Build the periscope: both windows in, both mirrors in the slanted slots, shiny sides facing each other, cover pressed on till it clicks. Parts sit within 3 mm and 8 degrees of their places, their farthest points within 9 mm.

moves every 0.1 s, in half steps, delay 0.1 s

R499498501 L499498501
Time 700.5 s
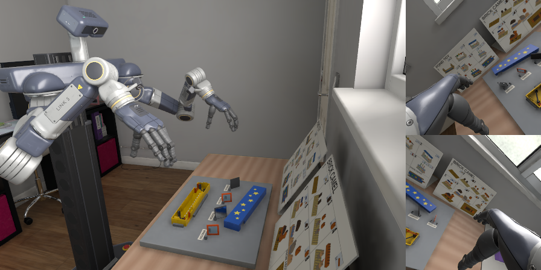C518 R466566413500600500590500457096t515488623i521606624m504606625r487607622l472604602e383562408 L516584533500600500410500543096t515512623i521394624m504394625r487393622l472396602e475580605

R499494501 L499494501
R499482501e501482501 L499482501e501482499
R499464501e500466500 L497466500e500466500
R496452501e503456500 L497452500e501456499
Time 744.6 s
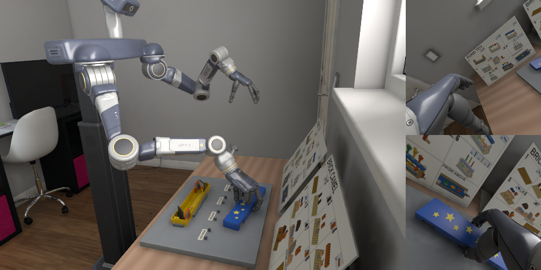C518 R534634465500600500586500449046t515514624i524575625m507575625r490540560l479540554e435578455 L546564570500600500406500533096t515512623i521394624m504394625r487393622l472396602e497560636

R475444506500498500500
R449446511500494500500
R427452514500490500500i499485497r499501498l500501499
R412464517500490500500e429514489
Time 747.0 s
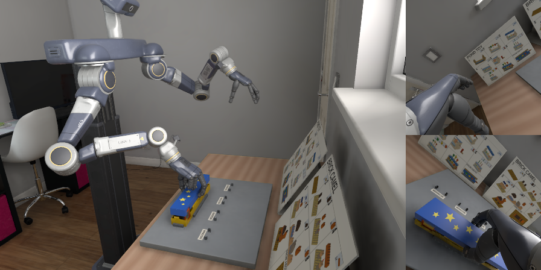C518 R486627475500600500595500467046t515514624i524575625m507575626r490543556l478542551e388581454 L546564570500600500406500533096t515512623i521394624m504394625r487393622l472396602e497560636

R499514501
R499510501
R499508501
R497504500
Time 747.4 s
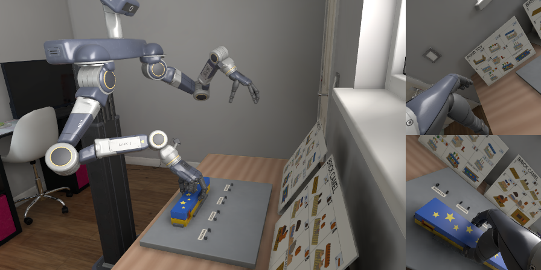C518 R486630475500600500595500467046t515514624i524575625m507575626r490543556l478542551e387581454 L546564570500600500406500533096t515512623i521394624m504394625r487393622l472396602e497560636

hold
R497500500499500501500
hold
hold
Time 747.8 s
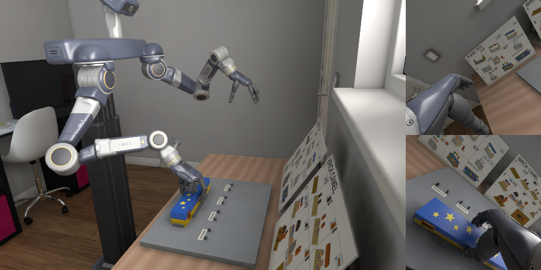C518 R486630475500600499595500467046t515514624i524575625m507575626r490543556l478542551e387581454 L546564570500600500406500533096t515512623i521394624m504394625r487393622l472396602e497560636

Rt501523496i499489498m499488497
Rt500508499i500496499m500496499
Rt500499500i500501500m500501500
R499498501t500498500i500502500m500502500
R499488501t500497500i500503500m500503500
R500478500t500497500i500504500m500504500
R507468496501500501500t500491500i500511500m500512500r500498504l501498504
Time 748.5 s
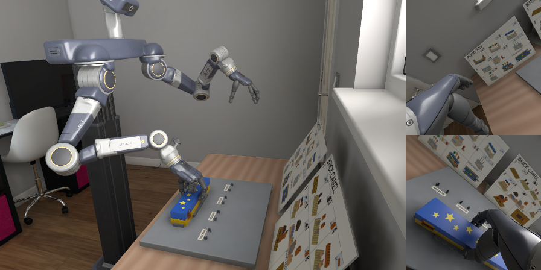C518 R486629475500600499595500467052t515511624i525578625m507578626r490543556l478542551e388581454 L546564570500600500406500533096t515512623i521394624m504394625r487393622l472396602e497560636

R514466491503502508500t500490500i499513500m500513500l500499503
R528480489504500516500t500493500r500498506l501498505
R538498487509500520500l500500503
R535508487509500520500r500500504l500500503
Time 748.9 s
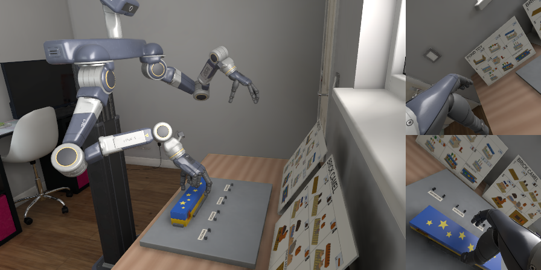C518 R489624474493600501594507467075t515501624i524591625m507591626r490541560l478540555e395582452 L545564570500600500406500533096t515512623i521394624m504394625r487393622l472396602e497560636

R528512489506500517500r500500502l500500502
R518514493503500508500t500501500r500500502
R508516497501500504500r500500502l501500501
R501518499l501500501
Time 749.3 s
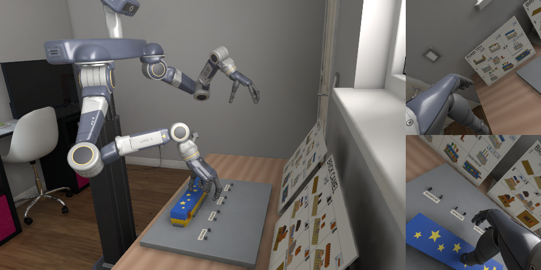C518 R496626472481598506593520468076t515501624i524592625m507592626r490541564l478540558e407581450 L546564570500600500406500533096t515512623i521394624m504394625r487393622l472396602e497560636

R500522500r500499501
R500526500l500499501
R497534500
R494538500t501506501
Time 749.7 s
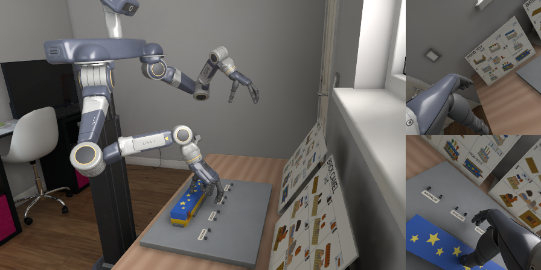C518 R497628471479598507592522468080t514497624i524592625m507592626r490540566l479539559e409581450 L545564570500600500406500533096t515512623i521394624m504394625r487393622l472396602e497560636

R492542500t501508501
Rt502510501
R487538499t503512501
Rt504514501
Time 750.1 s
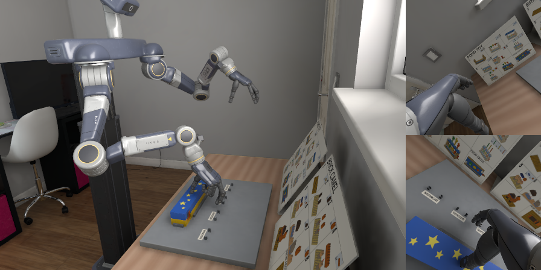C518 R498629472476597508591525469083t513494623i524592625m507592626r490540566l478539559e412580450 L545564570500600500406500533096t515512623i521394624m504394625r487393622l472396602e497560636

Rt504515501
R489536497t505516501
R489524497t505517501
R489510497t505518501e469508506
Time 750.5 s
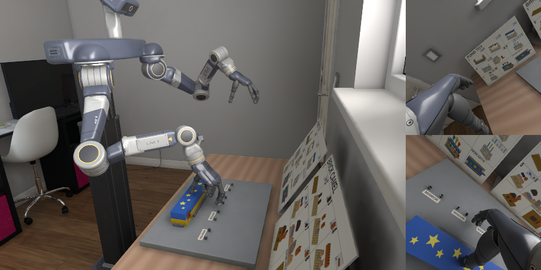C518 R498629472475597509591526469082t513495623i524592625m507592626r490540566l478539559e412580450 L545564570500600500406500533096t515512623i521394624m504394625r487393622l472396602e497560636

R490486499t505517501e472502500
R489460500t504516501e480496494
R483432503e486488489
R476416507t498493500e496484484
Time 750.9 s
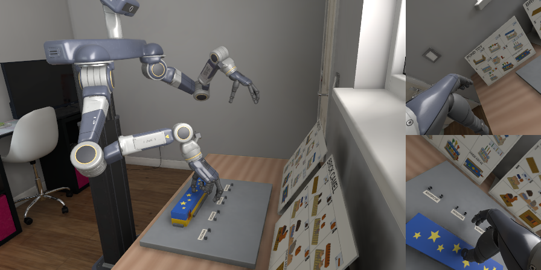C518 R496623472478597507592523468064t518513625i524592625m507592626r490540566l478539559e409579448 L546564570500600500406500533096t515512623i521394624m504394625r487393622l472396602e497560636

R473418510t497489500e500482483
R475430511t497490499e506482483
R480446506
R484460504t500497500
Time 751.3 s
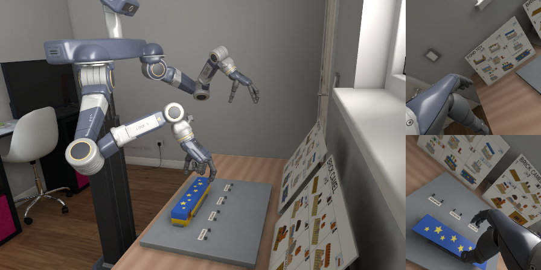C518 R490606473480598506592521468074t515503624i524592625m507592626r490540566l478539559e409575445 L545564570500600500406500533096t515512623i521394624m504394625r487393622l472396602e497560636

R490478504
hold
hold
hold
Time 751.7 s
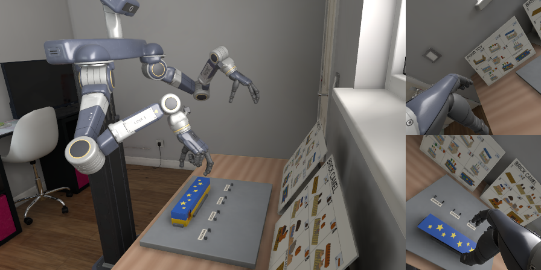C518 R489602474480598506592521468076t515501625i524592625m507592626r490540566l478539559e410575444 L546564570500600500406500533096t515512623i521394624m504394625r487393622l472396602e497560636

hold
hold
hold
hold
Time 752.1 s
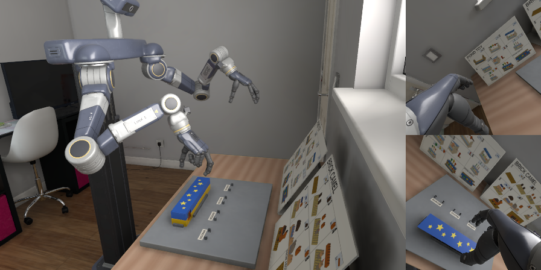C518 R489602474480598506592521468076t515501625i524592625m507592626r490540566l478539559e410575444 L546564570500600500406500533096t515512623i521394624m504394625r487393622l472396602e497560636

hold
hold
hold
hold
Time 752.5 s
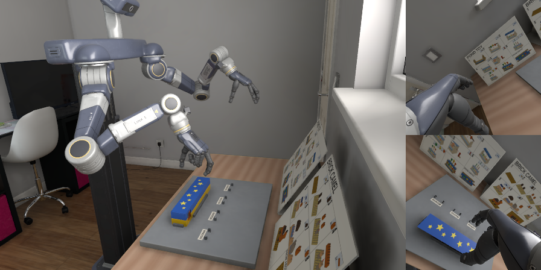C518 R489602474480598506592521468076t515501625i524592625m507592626r490540566l478539559e410575444 L546564570500600500406500533096t515512623i521394624m504394625r487393622l472396602e497560636

hold
hold
hold
hold
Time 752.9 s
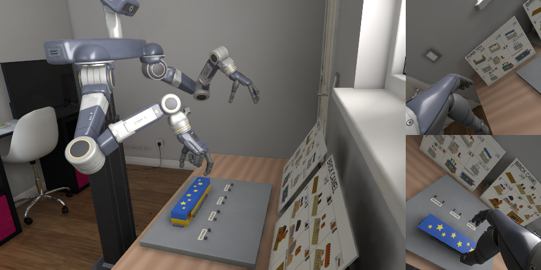C518 R489602474480598507592521468076t515501625i524592625m507592626r490540566l478539559e410575444 L546564570500600500406500533096t515512623i521394624m504394625r487393622l472396602e497560636

hold
hold
hold
hold
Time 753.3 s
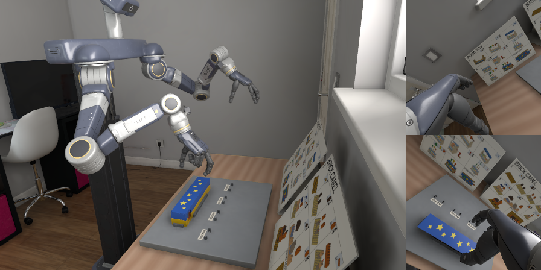C518 R489602474480598507592521468076t515501625i524592625m507592626r490540566l478539559e410575444 L546564570500600500406500533096t515512623i521394624m504394625r487393622l472396602e497560636

hold
hold
hold
hold
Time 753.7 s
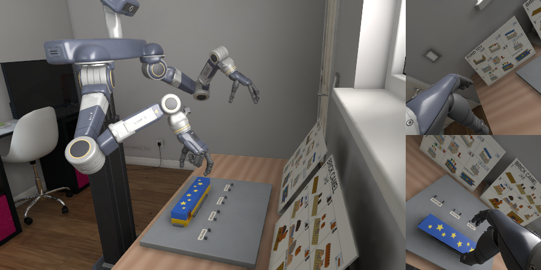C518 R489602474480598507592521468076t515501625i524592625m507592626r490540566l478539559e410575444 L546564570500600500406500533096t515512623i521394624m504394625r487393622l472396602e497560636

done
